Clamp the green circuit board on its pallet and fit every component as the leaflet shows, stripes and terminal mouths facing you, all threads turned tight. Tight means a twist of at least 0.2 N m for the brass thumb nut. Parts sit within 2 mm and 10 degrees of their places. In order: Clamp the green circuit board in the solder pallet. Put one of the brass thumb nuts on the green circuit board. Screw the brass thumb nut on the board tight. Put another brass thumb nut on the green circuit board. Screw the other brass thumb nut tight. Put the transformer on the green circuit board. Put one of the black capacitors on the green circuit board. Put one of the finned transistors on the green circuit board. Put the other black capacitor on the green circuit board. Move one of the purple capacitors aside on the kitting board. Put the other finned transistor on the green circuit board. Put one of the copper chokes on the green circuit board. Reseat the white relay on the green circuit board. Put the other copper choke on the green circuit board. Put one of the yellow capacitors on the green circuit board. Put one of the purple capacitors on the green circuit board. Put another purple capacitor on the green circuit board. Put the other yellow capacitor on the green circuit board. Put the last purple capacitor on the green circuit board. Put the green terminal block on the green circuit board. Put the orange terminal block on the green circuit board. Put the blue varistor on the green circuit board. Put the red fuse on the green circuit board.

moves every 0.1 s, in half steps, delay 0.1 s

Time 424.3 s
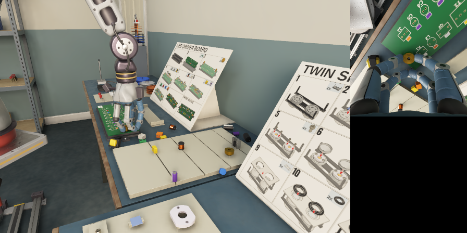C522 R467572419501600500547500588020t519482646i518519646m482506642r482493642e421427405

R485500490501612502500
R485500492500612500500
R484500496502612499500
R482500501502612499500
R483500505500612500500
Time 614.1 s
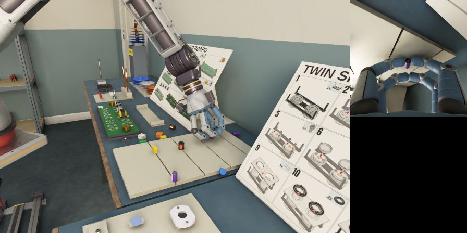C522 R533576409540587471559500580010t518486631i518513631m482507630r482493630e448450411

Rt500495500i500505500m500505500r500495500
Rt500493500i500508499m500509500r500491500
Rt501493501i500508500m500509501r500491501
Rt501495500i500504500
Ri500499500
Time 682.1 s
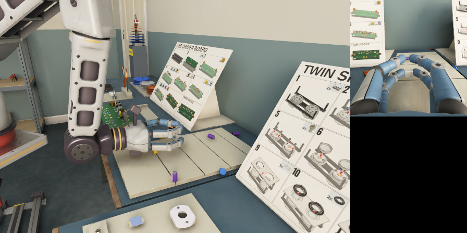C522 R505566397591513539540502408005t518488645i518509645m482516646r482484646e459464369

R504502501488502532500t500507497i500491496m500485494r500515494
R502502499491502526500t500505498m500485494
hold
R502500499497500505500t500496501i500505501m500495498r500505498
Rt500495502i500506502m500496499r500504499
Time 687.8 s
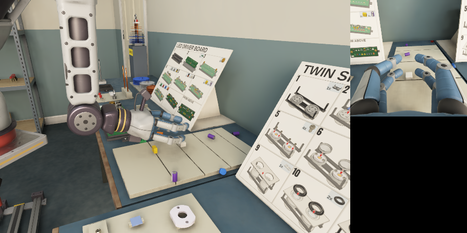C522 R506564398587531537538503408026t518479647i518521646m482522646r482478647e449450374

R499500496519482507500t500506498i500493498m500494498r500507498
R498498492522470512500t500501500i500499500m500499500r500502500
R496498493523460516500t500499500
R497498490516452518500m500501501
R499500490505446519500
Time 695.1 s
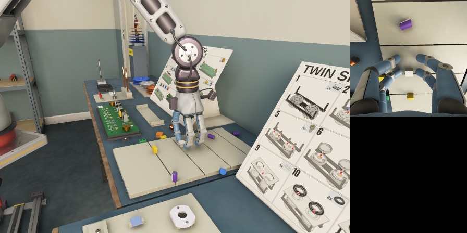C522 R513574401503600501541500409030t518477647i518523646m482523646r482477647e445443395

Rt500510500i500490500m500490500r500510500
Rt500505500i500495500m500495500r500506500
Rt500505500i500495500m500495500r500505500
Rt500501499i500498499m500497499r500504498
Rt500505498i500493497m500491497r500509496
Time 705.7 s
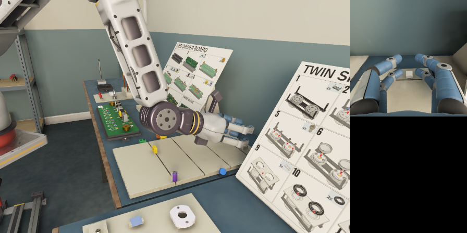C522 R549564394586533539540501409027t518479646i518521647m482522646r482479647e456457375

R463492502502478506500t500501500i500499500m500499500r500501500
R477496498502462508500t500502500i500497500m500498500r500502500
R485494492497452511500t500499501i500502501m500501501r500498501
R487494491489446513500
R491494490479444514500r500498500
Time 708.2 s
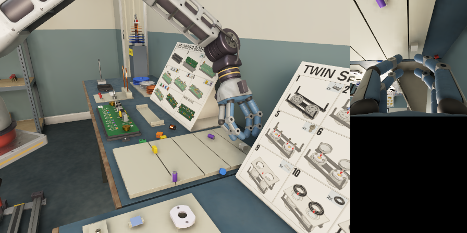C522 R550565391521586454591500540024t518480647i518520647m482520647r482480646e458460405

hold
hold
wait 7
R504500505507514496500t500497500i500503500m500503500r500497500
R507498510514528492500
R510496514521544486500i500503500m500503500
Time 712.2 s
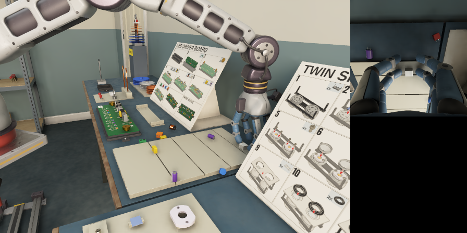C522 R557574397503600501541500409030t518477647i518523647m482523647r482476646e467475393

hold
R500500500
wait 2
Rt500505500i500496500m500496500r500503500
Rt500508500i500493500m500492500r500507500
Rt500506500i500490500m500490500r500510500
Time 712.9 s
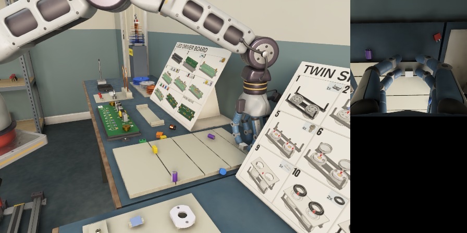C522 R557574397503600501541500409026t518480647i518522647m482522647r482478646e467475393

Rt500506500i500495500m500494500r500505500
Rt500504500i500495500m500495500r500505500
Rt500503499i500497499m500495498r500504499
Rt500505498i500492497m500490496r500509497
Rt500508496i500488494m500485493r500514494
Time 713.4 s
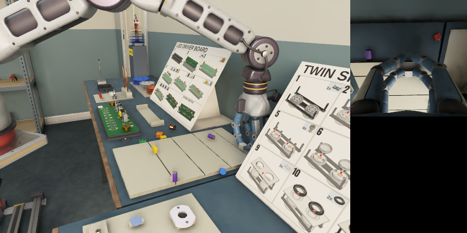C522 R557574397503600501541500409007t518488646i518512646m482515647r482483647e467475393

Ri500489495m500485493r500515493
hold
Rt500500499i500499500m500490496r500511496
Rt500496502i500506503m500496499r500504499
Rt500496501i500506502
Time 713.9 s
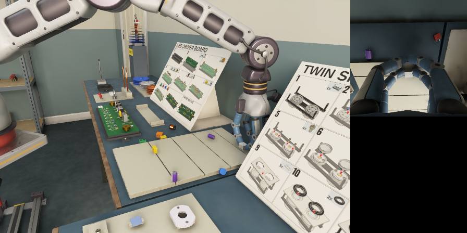C522 R557574397503600501541500409000t518491644i518506644m482515646r482484646e467475393

R500486500t500499501i500502501m500493498r500507498
R500462500t500504498i500494497m500487495r500513495
R498438499512494499500t500507497i500491496m500485493r500515494
R493428496532486497500t500505498
R488428493552478493500m500485494
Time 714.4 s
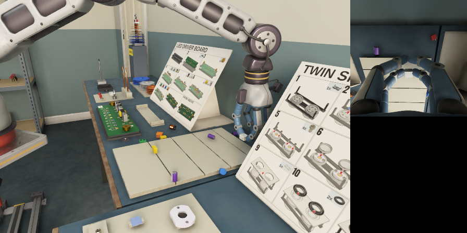C522 R556565397504600507544505410000t518493644i518505643m482514646r482484646e466471392

R481438493563472488500t500496501i500505502m500495498r500505498
R471452492569472480500t500496502m500496499r500504499
R462464492573478473500i500505502
R456478492572486469500t500502499i500498499m500490496r500510496
R452490491571496463500t500507497i500491496m500485494r500516494
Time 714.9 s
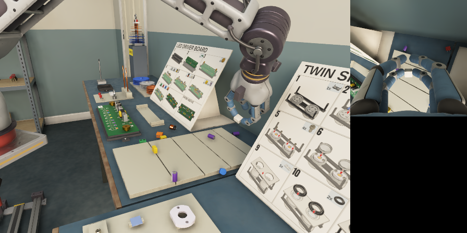C522 R549550397513573567567544440004t518489645i518510644m482515646r482483646e458461372

R449500490565508459500t500506497
R447504488558520456500
R446504486545532454500t500496501i500505502m500495498r500505498
R445504482532544453500t500496502m500496499r500504499
R450508479517552456500i500505502
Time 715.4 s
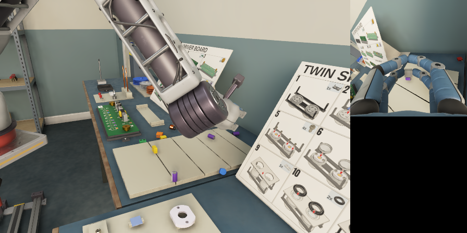C522 R536549394550523583573541445002t518490645i518508644m482515646r482484646e452458360

R459518479499556461500t500502499i500498499m500490496r500510496
R469530486484554465500t500507497i500491496m500484494r500515494
R480542495473548470500t500506497
R488548501467540478500m500485494
R493550504467532487500t500496501i500505502m500495498r500505498
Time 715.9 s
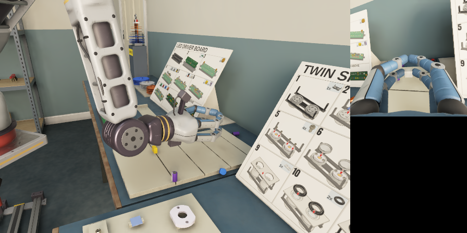C522 R529556390584512553551514415000t518493644i518505643m482514646r482484646e452457363

R497546505475520493500t500496502m500496499r500504499
R499542504i500505502
R500530500498502499500t500502500i500498500m500490497r500510497
R500516500t500506497i500491496m500485493r500515494
Rt500506497m500485494r500515494
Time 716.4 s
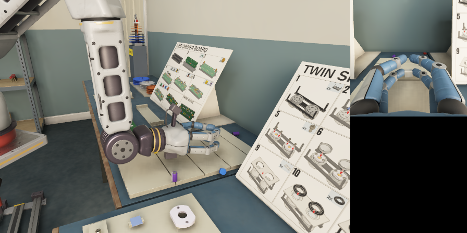C522 R528566390590514540541499409000t518492644i518507644m482514646r482484646e459464368

hold
Rt500496502i500505502m500495499r500506499
Ri500506503m500496499r500504499
Ri500505502
Rt500502499i500498499m500490496r500510496
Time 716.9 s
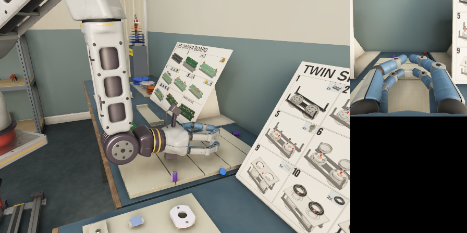C522 R528566391590514540541499409005t518489645i518510645m482515647r482483647e459464368

Rt500506497i500491496m500485494r500516494
Rt500506497r500515494
hold
R499502498t500500501i500499500m500489496r500510496
R499508498t500496502i500506502m500496498r500504499
R499512498
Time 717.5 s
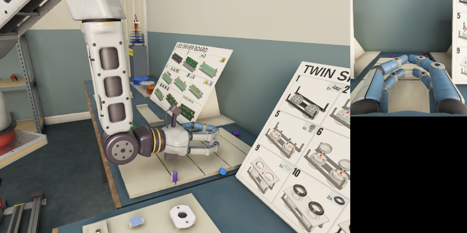C522 R528567390590514540541499409000t518492644i518506643m482514646r482484646e459464368

R500512500500502500500t500498500i500503501m500494498r500506498
R502508499t500504498i500495498m500488495r500512495
R502506501t500506497i500491496m500485494r500515494
R502504499m500485494
R500506500i500495498
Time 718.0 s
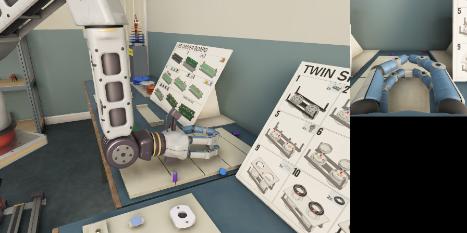C522 R529569390591514540540499408000t518493644i518506643m482514646r482484646e460466368

R500510500t500497501i500504501m500493498r500506498
R500500500t500496502i500506502m500496499r500504499
Ri500505502
hold
hold
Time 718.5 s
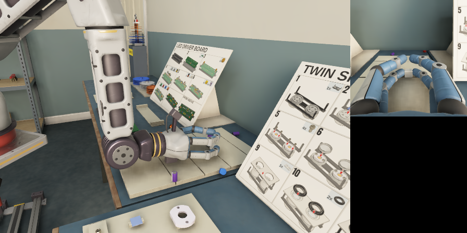C522 R529569390591514540540499408005t518489645i518510644m482515646r482483646e460467368

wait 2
R500496500t500501500i500499500m500493498r500507498
R500494500t500505498i500493497m500488495r500512495
R500492500t500507497i500490496m500485494r500515494
R500492500
R500492500t500503499i500495498
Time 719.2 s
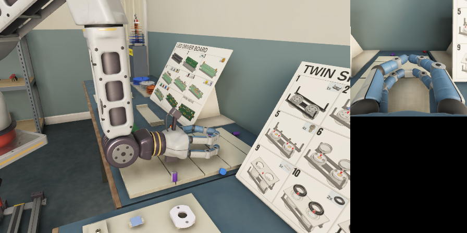C522 R529568390591514540540499408000t518493644i518505643m482514646r482484646e460465368

Rt500496501i500505502m500495498r500505499
Ri500506502r500504499
Ri500505502m500496499
Rt500502499i500498499m500490496r500510496
Rt500506498i500491496m500485494r500515494
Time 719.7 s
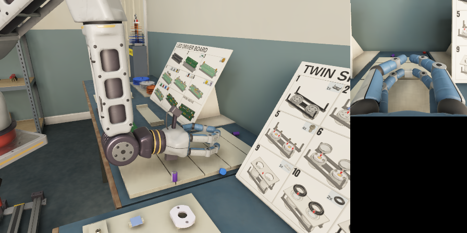C522 R529567390591514540540499408005t518489645i518510644m482515646r482483646e459465368

Rt500506498
hold
Rt500499500i500499500m500490496r500511496
Rt500496502i500506503m500496499r500504499
hold
R500502500505500503500t500499501i500502501m500493498r500507498
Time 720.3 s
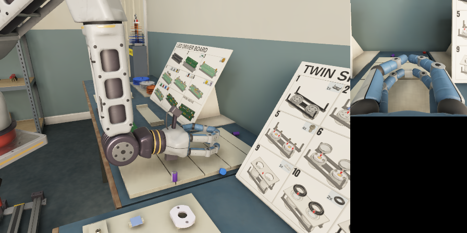C522 R529567390591514540540499408004t518490645i518509645m482515646r482483646e459465368

R499506498509500504500t500504498i500494497m500487495r500513495
R501508498t500506497i500491496m500485494r500515494
R502506499502500501500m500485494
R502504501
Rt500497502i500505502m500495498r500505499
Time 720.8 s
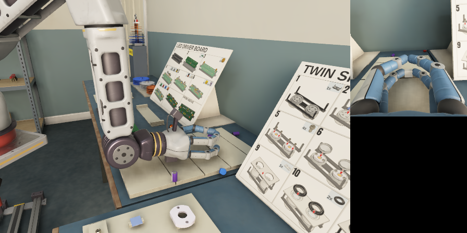C522 R529569390590514540540504408000t518493644i518505643m482514646r482484646e460466367

R501502502t500496502i500506502m500496499r500504499
R500502500
Rt500502499i500498499m500490496r500510496
Rt500506497i500491496m500484493r500515494
Rt500506497
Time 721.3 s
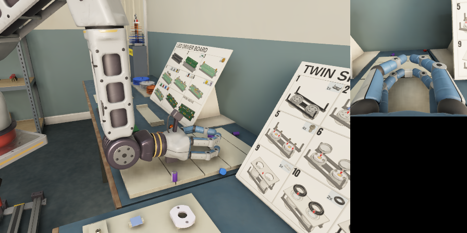C522 R529569390590514540540504408000t518492644i518507643m482514646r482484646e460467367

Rm500485494
Rt500499500i500499500m500490496r500511496
Rt500496502i500506503m500496499r500504499
hold
Rt500499501i500502501m500493498r500507498
Rt500504498i500494497m500487495r500513495
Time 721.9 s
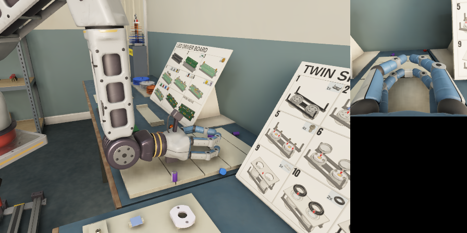C522 R529569390590514540540504408005t518489645i518510645m482515647r482483646e460467367

R500502500t500506497i500491496m500485494r500515494
Rm500485494
R500504500
Rt500497501i500505502m500495498r500505498
Rt500496502i500506502r500504499
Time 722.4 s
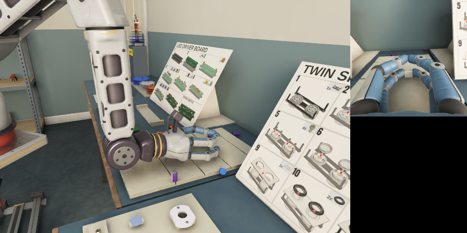C522 R529570390590514540540504408000t518492644i518506643m482514646r482484646e461467367

hold
Rt500502499i500498499m500490496r500510497
Rt500506497i500491496m500485494r500516494
Rt500506497
Rr500515494
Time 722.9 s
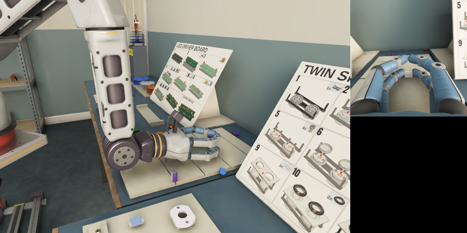C522 R529570390590514540540504408000t518493643i518505643m482514646r482484646e461467367

hold
Rt500499500i500501500m500491496r500510496
Rt500491502i500509503m500500499r500501499
Rt500487503i500515504m500506500r500495500
Rt500489503i500514504m500507501r500494501
Ri500509502m500507501r500494501
Rm500503500r500497500
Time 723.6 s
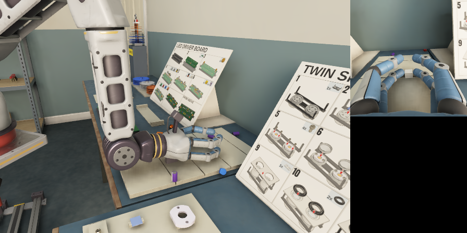C522 R529570390590514540540504408021t518481646i518518646m482519646r482481646e461467367

Rt500499500r500499500
hold
Rr500501500
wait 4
R500494500
R500486500
R500476500
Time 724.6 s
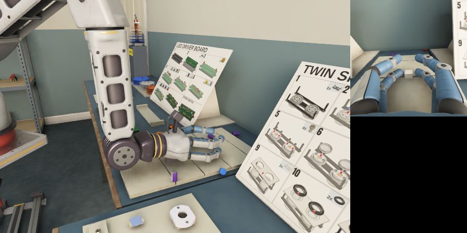C522 R529569390590514540540504408027t518479647i518521647m482522646r482479647e460466368

R500470500
R498478501
hold
hold
hold
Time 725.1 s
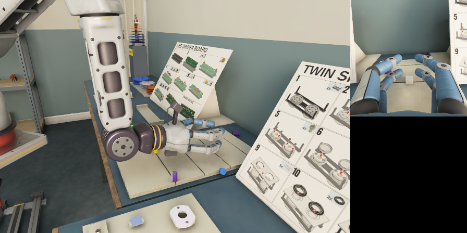C522 R529564390590514540540504408027t518479647i518521647m482522646r482479647e458462368

R499500498505488503500t500501500i500498500r500501500
R499500496510476507500t500505499i500493498m500495499r500506499
R498500492510460512500t500501500i500499500m500499500r500501500
R500498492504448515500m500499500
R500496485495440518500
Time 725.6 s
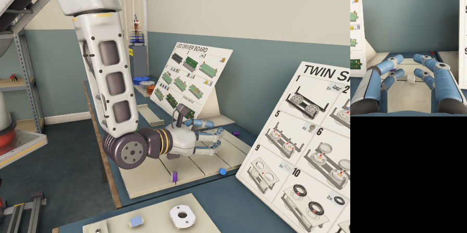C522 R528564390579516559558512419021t518481647i518518646m482520646r482481646e456463362

R500496485481436520500i500501500m500500501
R502496487466438520500
R505494488454440519500
R506492490445446518500
R506490492438450516500
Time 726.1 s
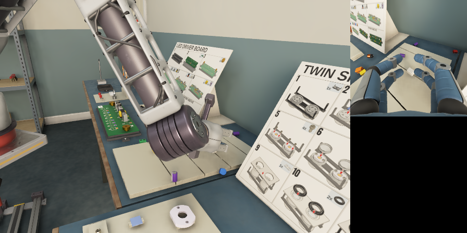C522 R528564387529551581592509462024t518480647i518520647m482520647r482480646e453459358

R507488496434456515500
R508488500429462512500
R507486502426464509500
R505488505425466507500
R504490507426468502500
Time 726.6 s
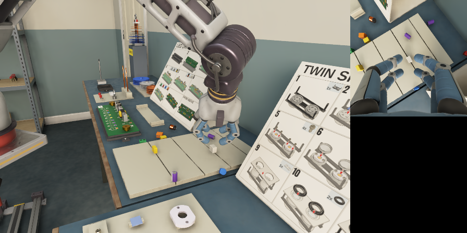C522 R529562385499593538600503493024t518480647i518520647m482520647r482480646e451452375

R503490512424470497500
R501492512425468492500
R500494515428466489500
R498498515434464488500
R496500516442466487500
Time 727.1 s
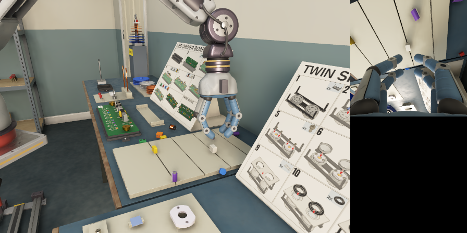C522 R531560386505598480598499519024t518480647i518520647m482520647r482480646e449447392

R495506512455470488500
R496514507468474490500
R497524503482484495500
R496532501
R498524501
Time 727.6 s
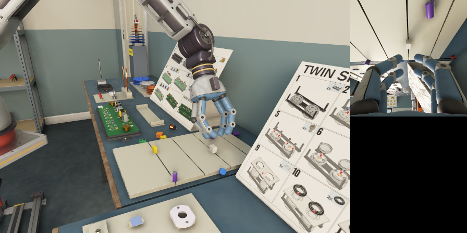C522 R530563387520587454592500540024t518480647i518520647m482520647r482480646e447447403

hold
hold
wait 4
R500510500500506500500
R498520501500512500500
R498526501500510500500
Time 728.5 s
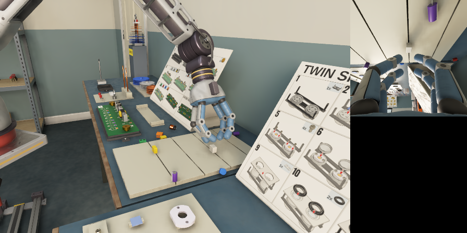C522 R530566387519587454593500537024t518480647i518520647m482520647r482480646e449449404

R500524500
R502520499
R500514500500502500500
R500508500
R500506500
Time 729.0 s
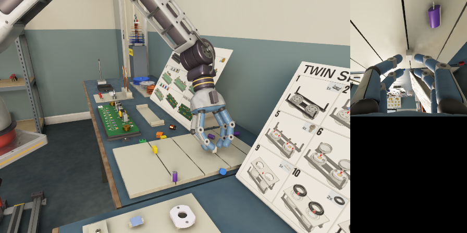C522 R530571387517587453594500534024t518480647i518520647m482520647r482480646e452452404

hold
hold
hold
Rt500504500i500497500m500496500r500503500
Rt500506500i500495500m500494500r500505500
Ri500495500m500494500
